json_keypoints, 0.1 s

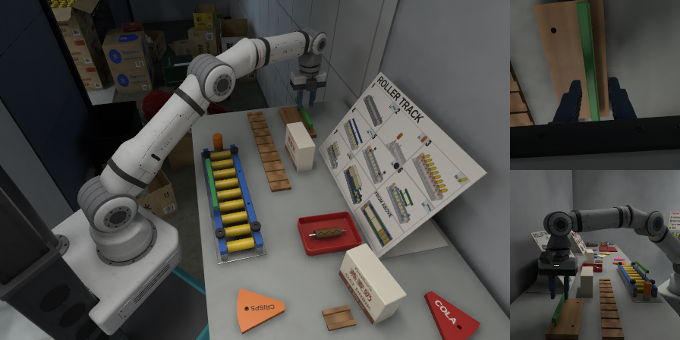R 744 -192 81, 1 0 -100, 71 -71 1, 32. Base. Camera -152 -588 683, 60 41 -69, 56 -83 -1
{"arm": {"points": [742.9, -191.8, 201.1, 726.0, -173.5, 80.9, 762.6, -210.0, 81.3]}, "base": [0.0, 0.0, 0.000]}

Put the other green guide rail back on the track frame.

{"arm": {"points": [743.9, -191.9, 179.8, 726.2, -173.6, 59.7, 763.0, -210.0, 59.9]}, "base": [0.0, -0.1, 0.001]}
